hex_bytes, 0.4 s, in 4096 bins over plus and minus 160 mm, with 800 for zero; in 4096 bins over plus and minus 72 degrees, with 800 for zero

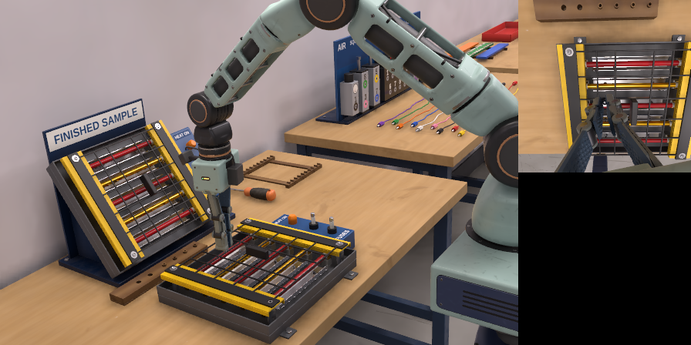R -122 587 1170, -1 100 0, 38 1 92, 8. Base. Camera 714, -3 36 93, 100 8 0

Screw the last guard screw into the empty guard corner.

5DD64E80E8047F4646F4C800800800
